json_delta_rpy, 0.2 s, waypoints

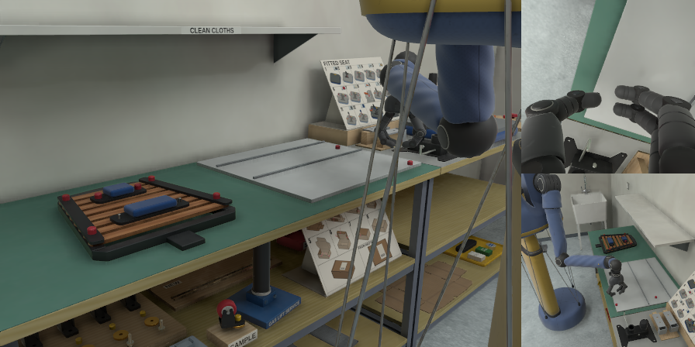R 143 -833 839, 1 1 -100, 98 -18 1, 18, tips 0 -22 159, 15 19 160, -15 19 160. Base. Camera 82 763 1199, 30 -91 -28, -95 -32 0

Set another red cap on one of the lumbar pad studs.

{"arm": {"position": {"x": -28.4, "y": -25.3, "z": -7.3}, "rotation": {"roll": -0.3, "pitch": 0.4, "yaw": 1.8}, "thumb": {"thumb_x": 0.0, "thumb_y": 0.2, "thumb_z": -0.1}, "index": {"index_x": 0.0, "index_y": 0.1, "index_z": -0.1}, "middle": {"middle_x": 0.0, "middle_y": 0.1, "middle_z": -0.1}}, "base": {"forward": -0.1, "left": 0.1, "turn_left": 0.0}}
